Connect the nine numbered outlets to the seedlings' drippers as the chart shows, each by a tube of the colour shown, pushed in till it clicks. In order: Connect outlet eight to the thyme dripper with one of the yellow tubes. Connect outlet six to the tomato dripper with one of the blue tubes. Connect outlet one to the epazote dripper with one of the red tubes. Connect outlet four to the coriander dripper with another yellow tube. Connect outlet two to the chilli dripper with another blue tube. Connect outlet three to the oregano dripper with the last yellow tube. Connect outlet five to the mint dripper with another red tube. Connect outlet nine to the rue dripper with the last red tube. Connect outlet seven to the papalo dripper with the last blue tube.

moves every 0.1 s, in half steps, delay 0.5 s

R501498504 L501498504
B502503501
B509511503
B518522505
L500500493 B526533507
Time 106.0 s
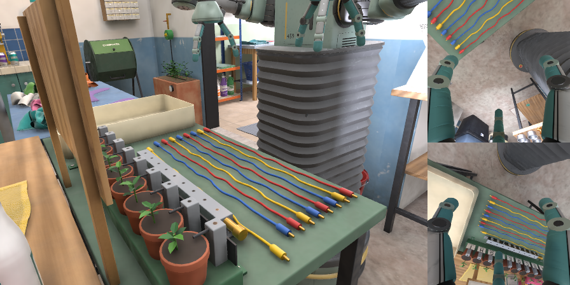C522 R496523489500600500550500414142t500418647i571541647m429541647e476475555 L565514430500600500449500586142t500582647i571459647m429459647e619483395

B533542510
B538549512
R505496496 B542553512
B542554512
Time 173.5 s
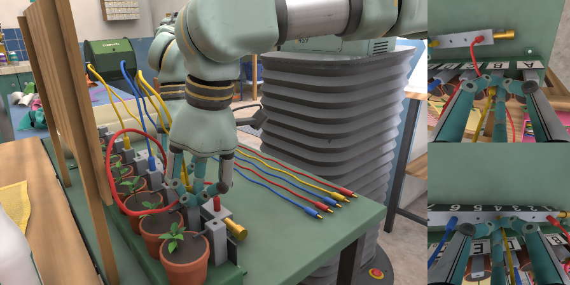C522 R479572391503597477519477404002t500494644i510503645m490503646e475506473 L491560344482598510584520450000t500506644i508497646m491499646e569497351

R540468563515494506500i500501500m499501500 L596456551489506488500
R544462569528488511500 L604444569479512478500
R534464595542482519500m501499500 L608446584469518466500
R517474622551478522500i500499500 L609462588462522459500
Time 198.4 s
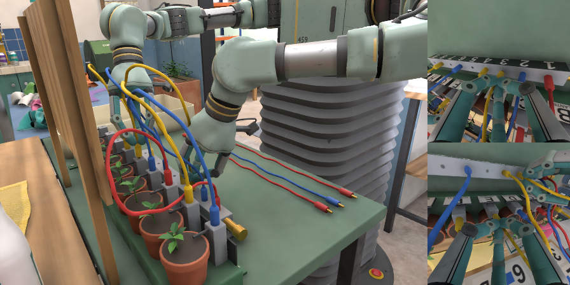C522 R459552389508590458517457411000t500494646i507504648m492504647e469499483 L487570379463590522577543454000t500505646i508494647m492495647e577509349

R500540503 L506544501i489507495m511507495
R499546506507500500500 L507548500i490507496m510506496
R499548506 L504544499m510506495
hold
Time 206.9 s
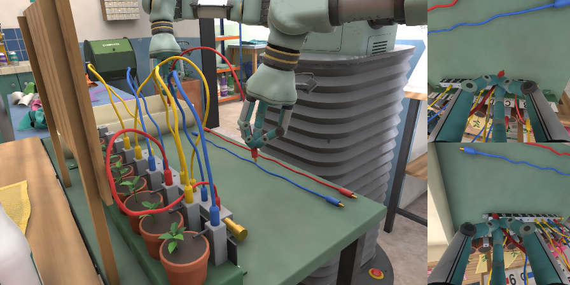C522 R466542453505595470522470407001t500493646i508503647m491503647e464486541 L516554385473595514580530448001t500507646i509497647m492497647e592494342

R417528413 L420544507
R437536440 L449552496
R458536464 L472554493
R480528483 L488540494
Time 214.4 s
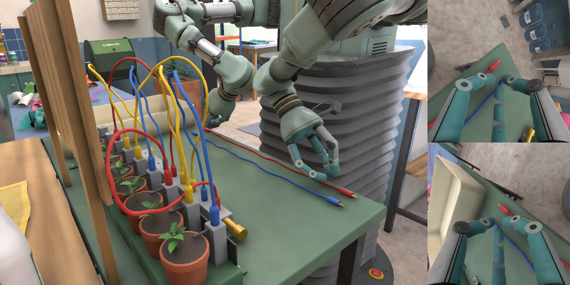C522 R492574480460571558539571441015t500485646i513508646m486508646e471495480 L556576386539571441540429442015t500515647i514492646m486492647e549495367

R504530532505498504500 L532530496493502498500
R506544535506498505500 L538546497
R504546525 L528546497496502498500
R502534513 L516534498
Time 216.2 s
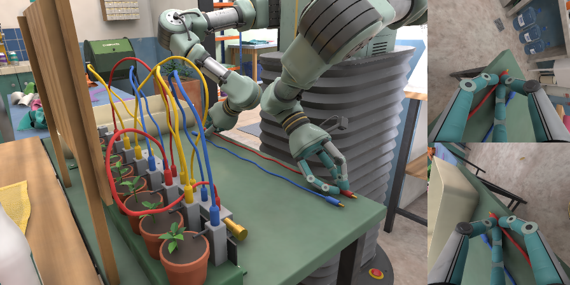C522 R493584485455564562538576448006t500488647i510502646m489502646e472504478 L562584385541564436535424446007t500512647i510498646m489498646e548503369

hold
R500474503491504494500 L503484500508496507500
R500446503480506490500 L500464500516494515500
R497412502462512483500 L497438500530488530500
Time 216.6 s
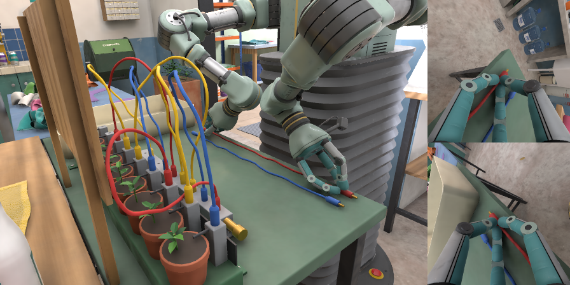C522 R493584485455564562538577448005t500488646i509502646m491502646e472504478 L562584385542564436535423446004t500511646i509498646m490498646e547503369

R493394500449516478500 L492424503538484541500t500495498
R486392495438520474500 L482420506546480548500
R477396490434520472500 L469426508548478551500
R468406481434520472500 L452432509550478553500
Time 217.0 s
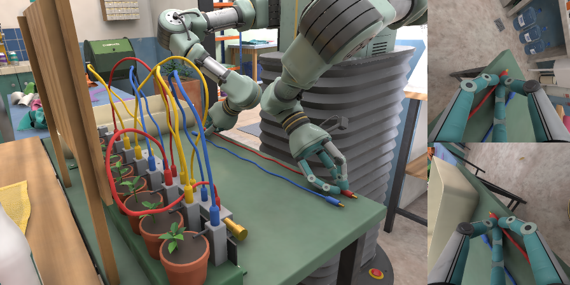C522 R493583485457566561538575446003t500490646i509503646m491503646e472504478 L562584385541566437536425445004t500510646i509497646m490497646e548503369

R459414476434520472500 L438438511550478553500
R452420469434522472500 L422442516550478553500
R445426464434522472500 L410446523550478553500
R439430458434522472500 L391450532550478553500e564526479
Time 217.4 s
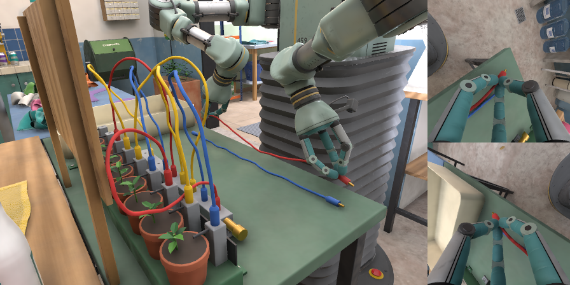C522 R492570484468582547540557428002t500492645i509503646m491503646e464491498 L561575386532582453552443437003t500508646i509496646m491496647e562494356

R432436453434520472500 L377454540548478551500
R429444449438518474500 L366460551546480548500
R428452447445516476500 L359466559542484543500e471566512
R431462444454514482500 L355472567535486536500e439590526
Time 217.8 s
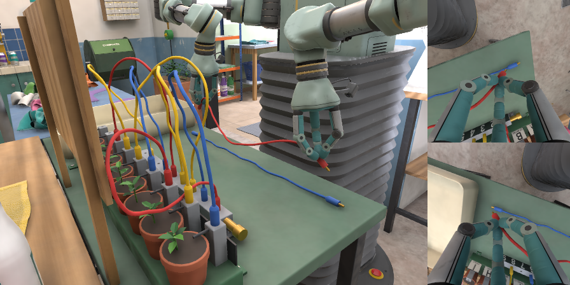C522 R487557480486598516537520409002t500492645i509503646m491503646e462485530 L551565388510598480572479434003t500508646i509496646m491496647e584491344

R434470445465512486500 L356478571527490530500e412602543
R439480446477508492500 L356486578517492520500e384586559
R442486446 L357490580
R442492443 L357492583
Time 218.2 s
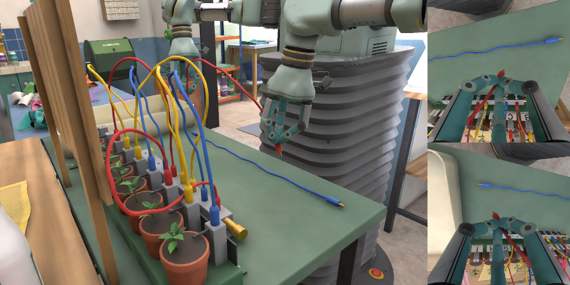C522 R476545470503597478525478406002t500492645i509503646m491503646e467489552 L529557396480598509580522444002t500507645i509496646m491496647e592496342

R437494440 L357496583
R428498434 L356496581
R419498426 L353498578
R409502419 L353502573
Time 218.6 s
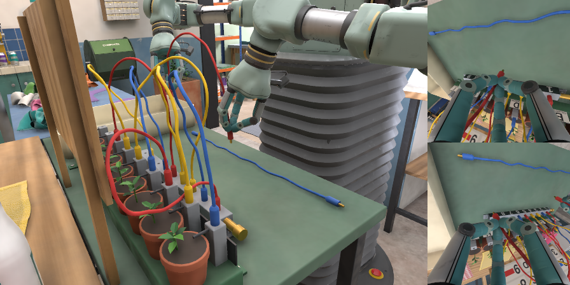C522 R466541462508591460517459410002t500492645i509503646m491503646e468492555 L508554406466592521578540453002t500507645i509496646m491496647e580510347

R403506415 L358510567
R402518416 L377528550
R408528424 L401542532
R428536441 L436556511
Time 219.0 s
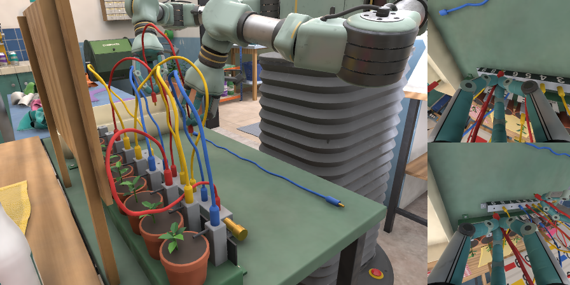C522 R454541451509590458516457411002t500492645i508503646m491503646e465492546 L482554420464591522578542454002t500507645i509496646m491496647e558512361

R453538460 L464558499
R476528481 L485542494
hold
hold
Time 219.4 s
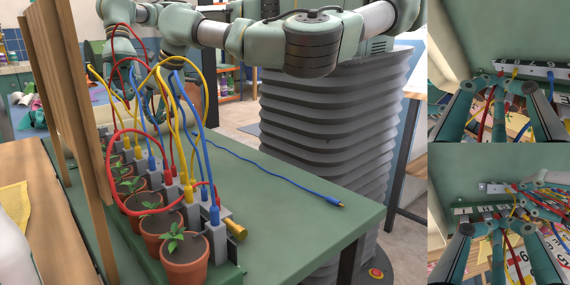C522 R438542438509591458517457411002t500492645i508503646m491503646e462493530 L459556431464591522578542454002t500507645i509496646m491496647e541511379

hold
hold
R504498499
hold
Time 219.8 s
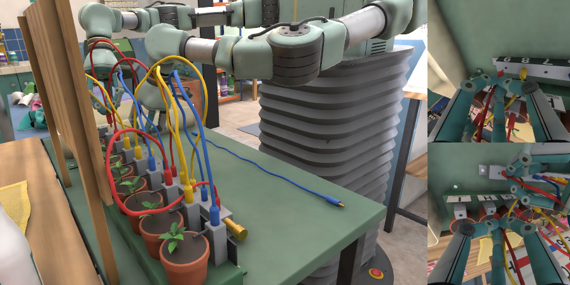C522 R430548432509591458517458411002t500492645i508503646m491503646e461495518 L452565431464591522578542454002t500507645i509496646m491496647e537515387

hold
R506496498 L505496496
hold
hold
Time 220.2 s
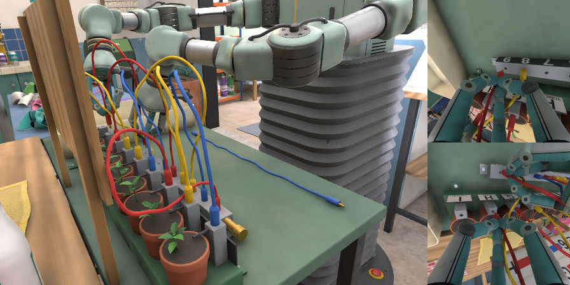C522 R429549432508590458517457411002t500492645i508503646m491503646e461496517 L452565431464591522578542454002t500507645i509496646m491496647e537516387

hold
L503498500
hold
R503498500
R501502502 L504502499
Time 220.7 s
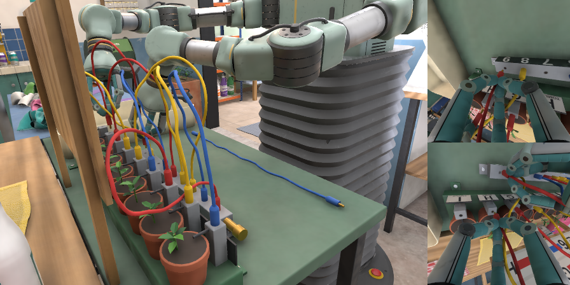C522 R430549432508591458516457411002t500492645i508503646m491503646e461496517 L452565431464591522578542454002t500507645i509496646m491496647e537516387

R500504500 L503506498
R498508501 L505510496
R498508501 L502510496
R500508500 L500510497
R500506497 L499508498
R501506494 L497506500
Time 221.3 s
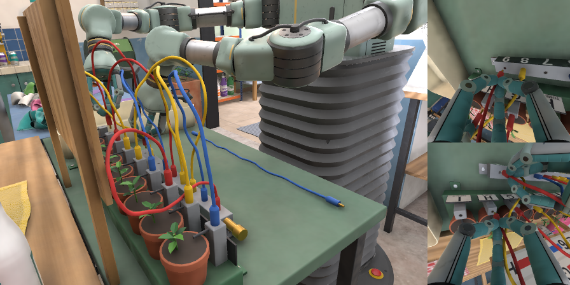C522 R430549432508591458517457411002t500492645i508503646m491503646e461496517 L452566431464591522578542454002t500507645i509496646m491496647e537516387

R500506493 L497506500
R501508494 L497508500
R503510498 L500510500
R507516500 L504514502
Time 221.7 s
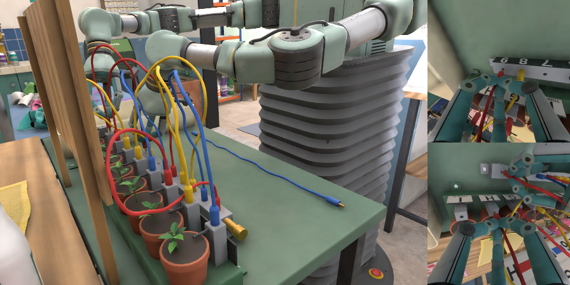C522 R429551432508591458517458411002t500492645i508503646m491503646e461497517 L452567430464591522578542454002t500507645i509496646m491496647e537517387

R508522501 L508520501
R508522501 L508520501
Lm507503496
hold
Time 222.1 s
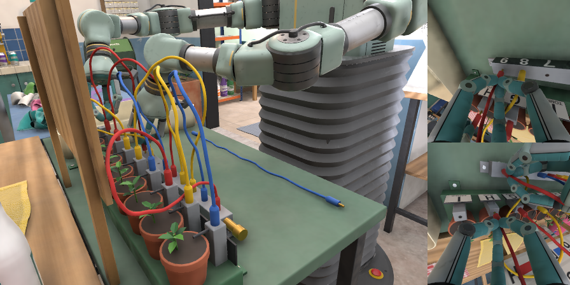C522 R428552431508590458517457411002t500492645i508503646m491503646e462498515 L451569430464591522578542454002t500507645i509496646m491496647e537518388

hold
hold
R503516500516500501500 L502514499493500488500
R503520500528500504500 L502518499486500475500
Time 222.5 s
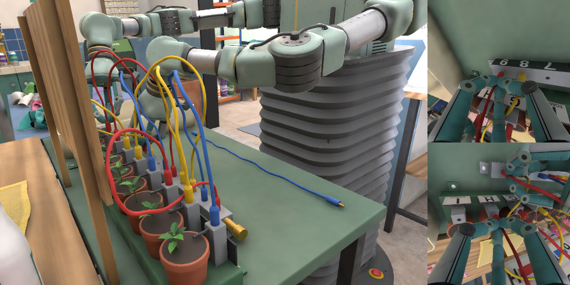C522 R429553431508590457517457411002t500493645i508504646m491504646e462499516 L452570431463590522578543454002t500506645i509495646m491495646e537519389

R502524499539500506500 L501522502481500464500
R502528499542500506500 L501526502480500463500
R501534502534500505500t500502499i491495496m509495496 L503530500484500472500
R501540502 L502536499
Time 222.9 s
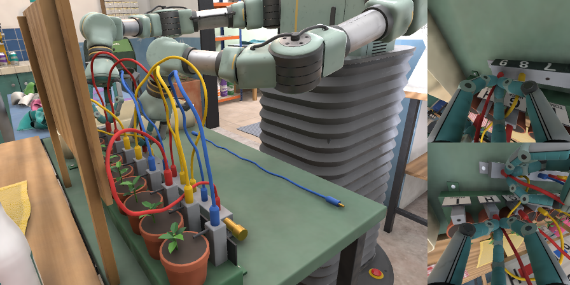C522 R429553431508590457517457411002t500493645i508504646m491504646e462499516 L451571431463590522578543454002t500506644i509495646m491495646e537519389

R501546504i492496497m508496497 L503544498
R502544503t500501500 L503546498
L503536498
Lt500497499i491502497m509502497
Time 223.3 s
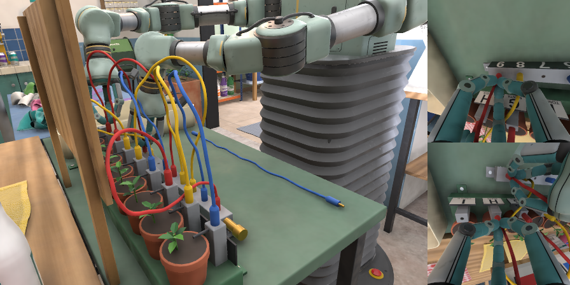C522 R429554430505596473518473405002t500493645i509505646m490505646e462495508 L451571431477596514583527450003t500505644i510494646m490495646e531513397

Ri492498497 L498506501i490503496m510502496
Lt500496498i489503495m511503495
Lt500495497i488504494m512503494
Lt500503502i500497501m501497501
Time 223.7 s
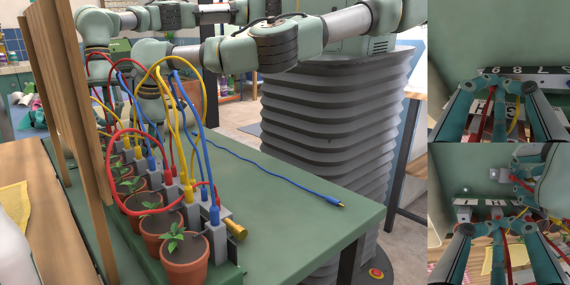C522 R429555430504597478518478404002t500493645i510503646m490504645e463494503 L452576430482598511584521450001t500506645i509498645m491498645e529513403

R497500500500500500500 L499500498t500499502i496499501m504499501
hold
Lt500498501i495500500m505500500
R500504500t500502499 Lt500496500i493501499m507501499
L500504500t500495500i492501499m508501499
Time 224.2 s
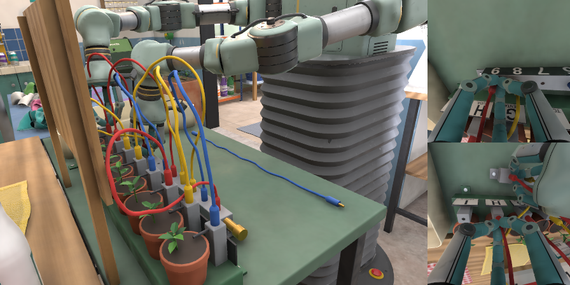C522 R429555430503597478518478404003t500493645i510503645m490504645e463494503 L452577430482598511584521450000t500506645i509498646m491498646e529513404

R501504502m506498497 L500504500t500507500i500496499m499496499
R500498500t500499499i494500498m503500498 L500498500t500510499i504493497m496494498
R501492504t500495501i500503500m498503500 L504494499i505492497
R506488518t500493501i502505500m496505501 L518488497t500509501i504491498
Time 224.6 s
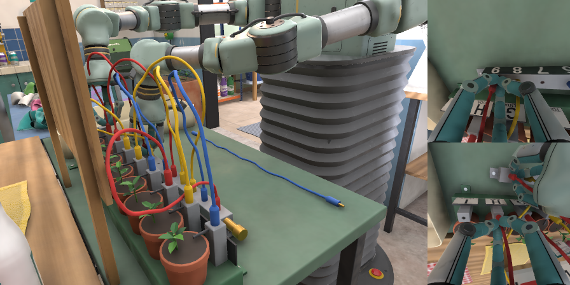C522 R429555430504597478518477404003t500492645i511503646m492503646e463493504 L452576430482598511584521450001t500506647i510498648m490498648e529513403

R516486535i502505500m495505501 L532484496t500507501i502493499m498496500
R539480556501500502500t500496501i501504500 L548482501
R566472568507498502500m498501500 L562478509495502496500t500501500i500501501m499500500
R592454576518492507500i501500500 L577468512488508487500t500499500i499503502m500501500
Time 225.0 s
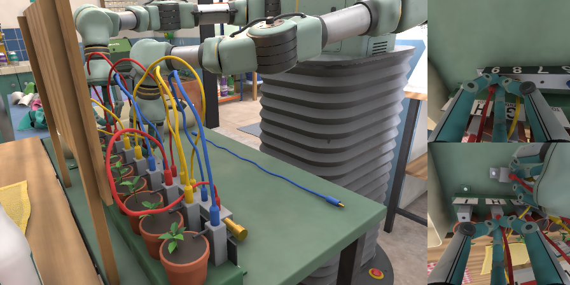C522 R429555430504597478518477404003t500492645i511503646m491503646e463493504 L452576430482598511584521450002t500507647i510498648m490498648e529513403

R612444579531488512500 L594462505476512475500t500498500
R619446578540484517500 L618464481470516467500
R618464574546484518500 L639476455468516464500
R608488567546484518500 L651488431468516464500
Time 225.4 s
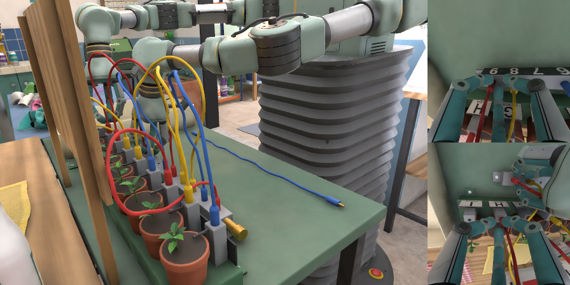C522 R430554435503597478518478404014t500485646i513508646m487508646e462492510 L455575430482598511584521450019t500517647i515489645m486491647e531513397

R595510556545484516500 L653500417469516466500
R582528549543484518500 L650506410470516467500
R571540544542484516500 L648512404470514467500
R566548541539484516500 L647514402473514468500
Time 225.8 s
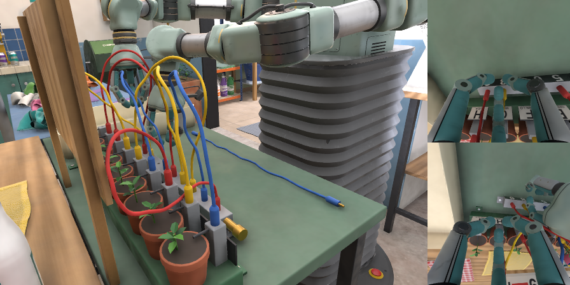C522 R445546447499599490524491403015t500484647i514508646m486508646e462484521 L468570431492600501582507444016t500516647i514491647m486492647e533507392

R563554538539486516500 L647514402473514468500
R563560538539486516500 L647516402473514468500
R562566536539486516500 L645518403472514469500
R560572537539484516500 L642520403470514467500
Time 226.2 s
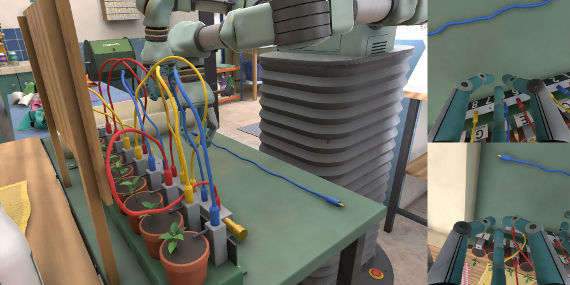C522 R459546456490599511531514406015t500484647i514508646m486508646e463477519 L489569420507599486577486438016t500516647i514492647m486492647e538499381

R556574535539484516500 L635520406470516467500
R550574530539486516500 L619520415472514469500
R541572524536486515500 L600520427473514470500
R528570514534486515500 L571520444475512474500
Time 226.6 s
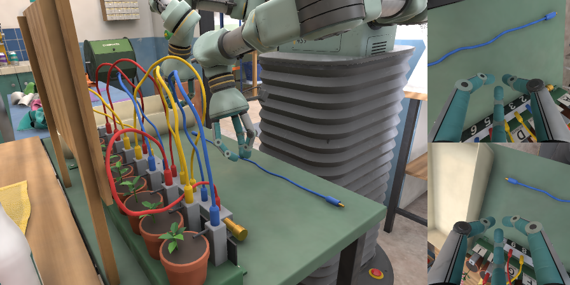C522 R470555464478592533537539416015t500484647i514508646m486508646e464477508 L515571403524592468567461436016t500516647i514492647m486492647e545495371

R517562510530488513500 L546516461478512477500
R508542504 L523510480485508484500
hold
R501506502
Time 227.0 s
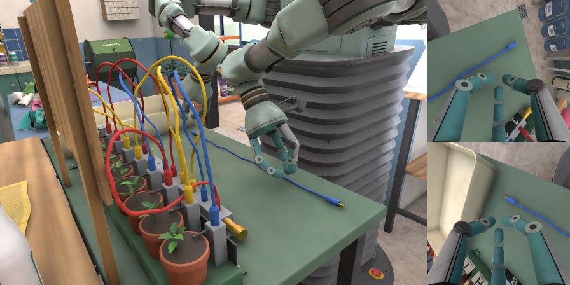C522 R479566470467580550539560430015t500484647i514508646m486508646e466483493 L537575387535580452553441439016t500516647i514492647m486492647e551493365

hold
hold
hold
hold
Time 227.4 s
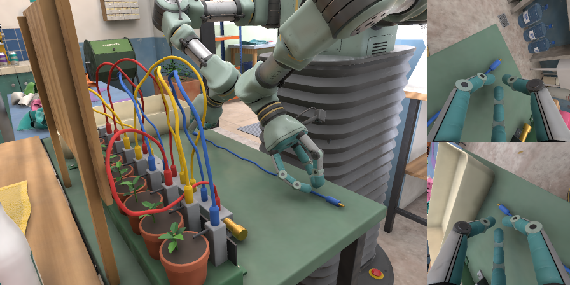C522 R482576472458568560539573444015t500484647i514508646m486508646e471492479 L547577379541569440540427444016t500516647i514492647m486492647e550494366

hold
R500498503 L501500504
R498498504
hold
R500498503501500502500
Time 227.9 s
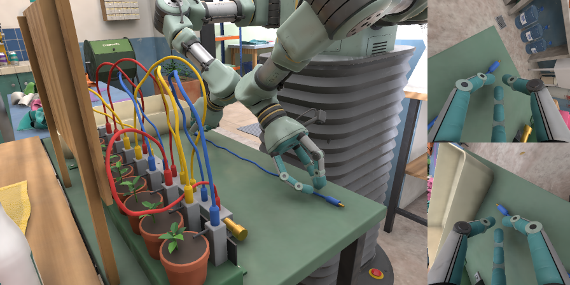C522 R482577472458567561539574445015t500484647i514508646m486508646e472493478 L547578379542567439539426445016t500516647i514492647m486492647e549494367

hold
hold
R508510517504498502500 L519508498496498498500
R511522532505496504500 L535520496495498496500
R514534535 L539532496494496495500
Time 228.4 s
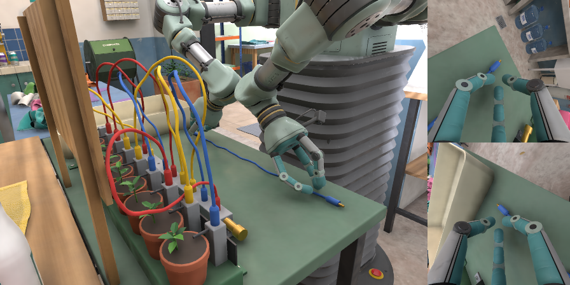C522 R481578473458567561539574445015t500484647i514508646m486508646e471493478 L547578379542567439539426445016t500516647i514492647m486492647e549495367

R509538526 L529536498
R507528512 L514528499
R502516506
Ri500501501
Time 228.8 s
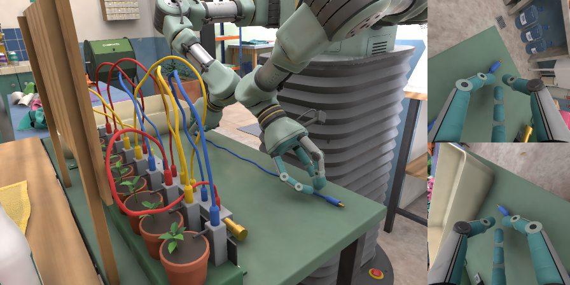C522 R482578474457566561538575446015t500484647i514508646m486508646e472493478 L548578379543567439539425446016t500516647i514492647m486492647e549495367

Rm500503501
Ri500504502 Li501496501m501496501
Rm500504502
Rt500505500i496501501m504501501 Lt500495500i496499501m504499501
